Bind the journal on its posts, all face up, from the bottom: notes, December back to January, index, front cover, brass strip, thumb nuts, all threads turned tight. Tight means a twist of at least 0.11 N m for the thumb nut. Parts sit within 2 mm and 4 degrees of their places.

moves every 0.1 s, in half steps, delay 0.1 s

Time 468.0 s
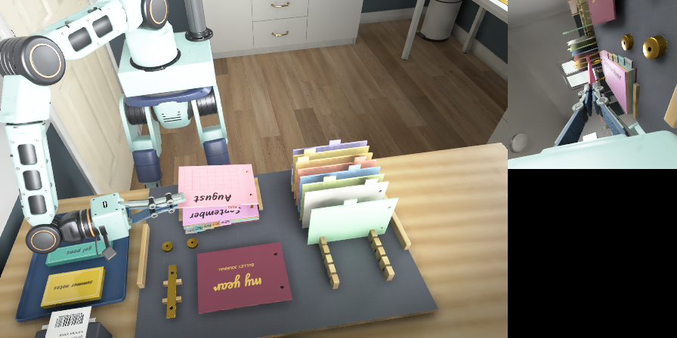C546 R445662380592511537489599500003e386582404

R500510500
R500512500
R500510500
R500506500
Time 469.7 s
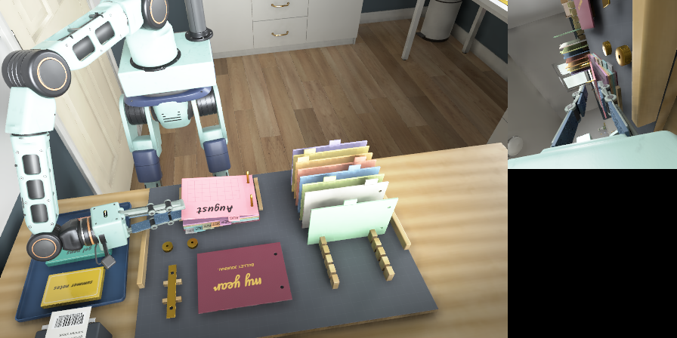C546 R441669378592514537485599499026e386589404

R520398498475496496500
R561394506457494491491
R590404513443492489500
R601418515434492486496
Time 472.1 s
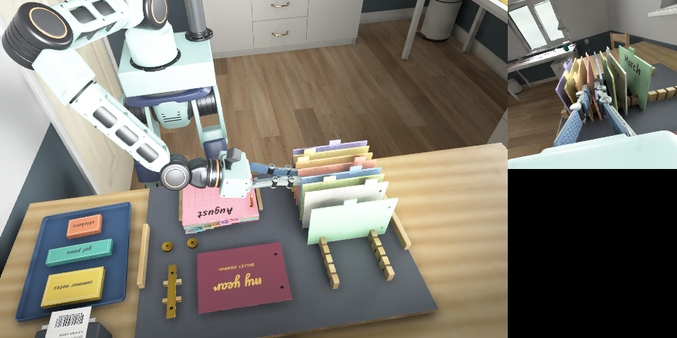C546 R516656391595526515515500401012e397571403

hold
R500500500500500500488
hold
hold
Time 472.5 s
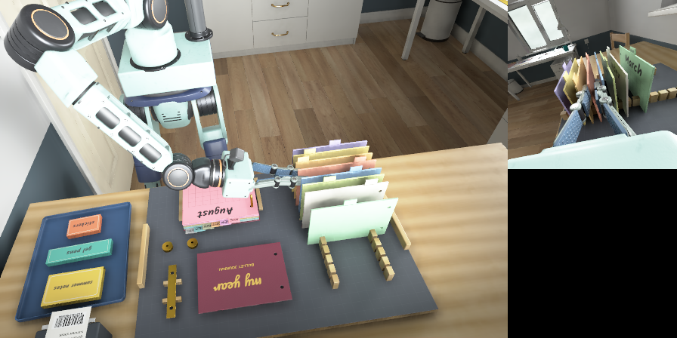C546 R517656391595526515515500401011e397571403

hold
hold
hold
R499474496
R495444496
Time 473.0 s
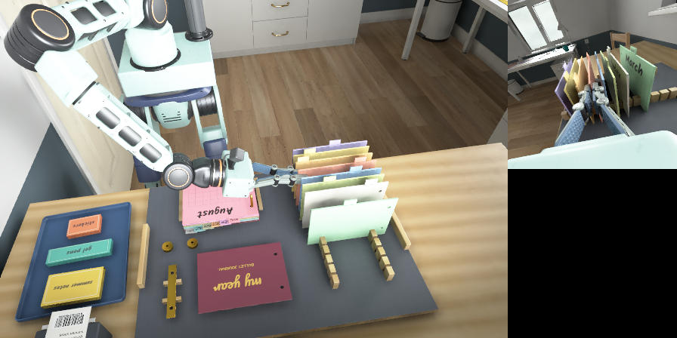C546 R517656391595526515515501401003e397571402

R479412495
R457398491e466416541
R426412489e456420548
R398440486e452434551
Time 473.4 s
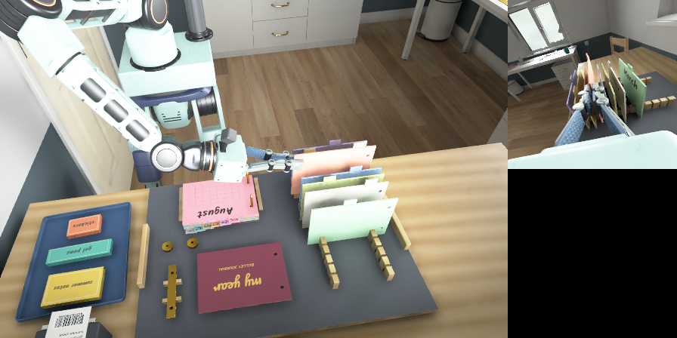C546 R512640390595527514514500401003e393556408

R381464484
R374478481
R374490481
R376500480504500499500
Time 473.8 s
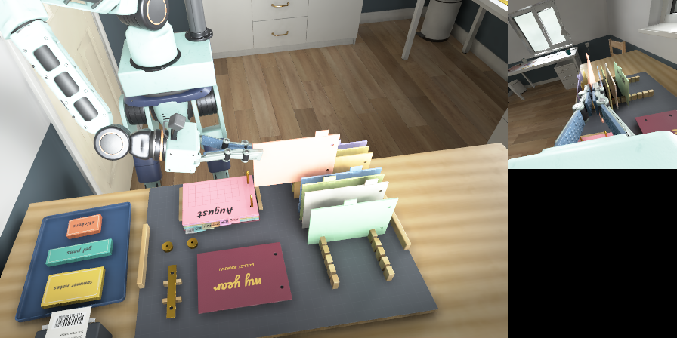C546 R488630387595527514515500401003e383544419

R394510484520502503500
R418518487539502507500
R447524491552502508500
R464528494559504510500
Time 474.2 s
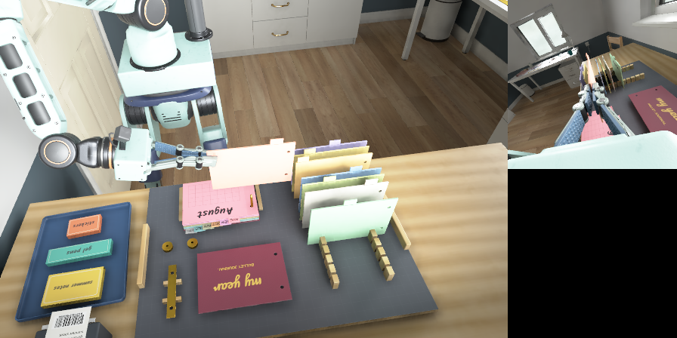C546 R465631383595527517513515402003e378544422

R472528495560504512500
R472526495560504512500
R472528495560504512500
R472528495560506512500
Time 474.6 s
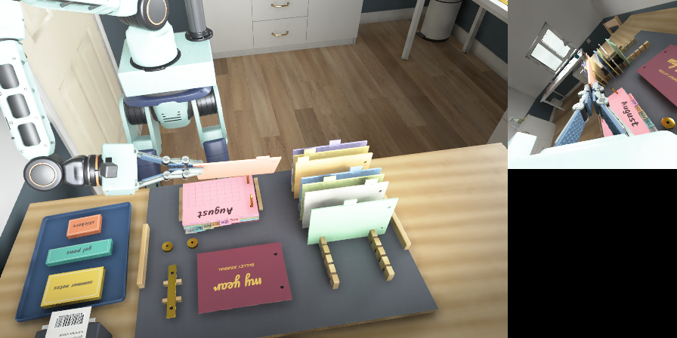C546 R458637382593525526508556417003e382550416

R474526494560506512500
R474524494561506511500e504546478
R472526495560504512500e502550479
R473526497560504512500
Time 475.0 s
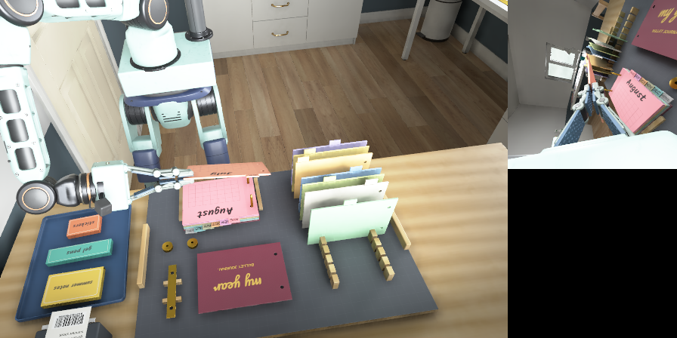C546 R452643381592520533499587450003e384559411

R475526496560506512500
R477530494554506511500
R483544497536502506500
R492556499518502502500
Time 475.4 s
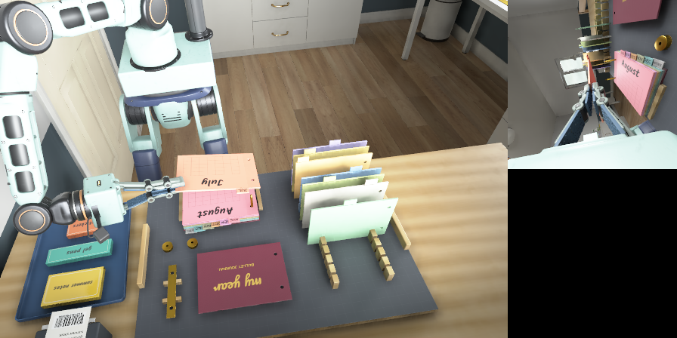C546 R446649380592513537490599491003e385570407

R498550501
R501534502
R502518499
hold
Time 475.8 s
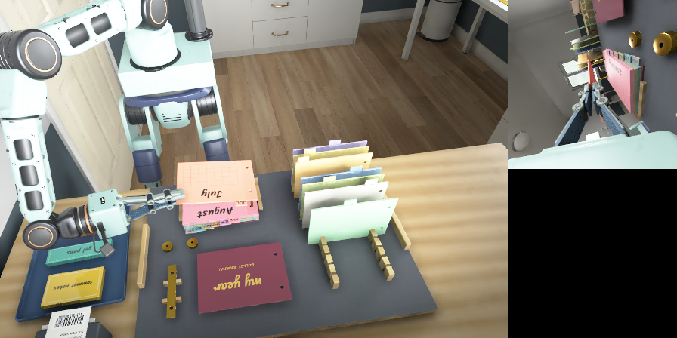C546 R445659380592510537489599500003e385580405

R500500500
hold
hold
R498502501
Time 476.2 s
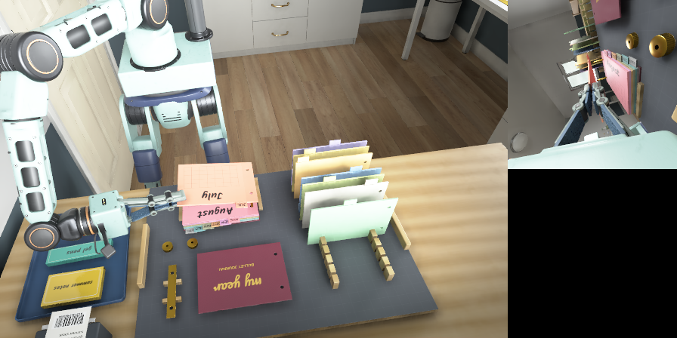C546 R445659380592511537489599499003e386580405

R500504503500498500500
R500508503
R501510502
R500512500502500499500
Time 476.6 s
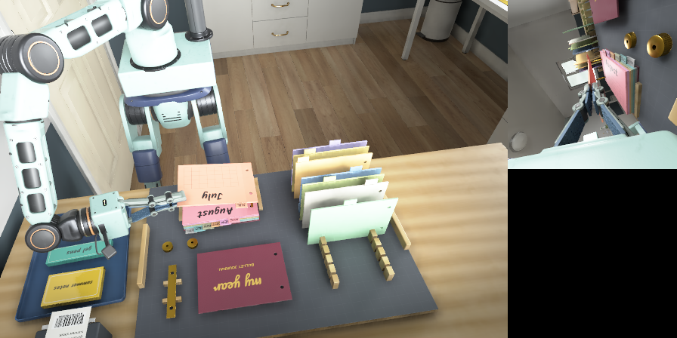C546 R445661380592511538489599499003e386581404

R500512500
R500512500
R500510500
R500510500
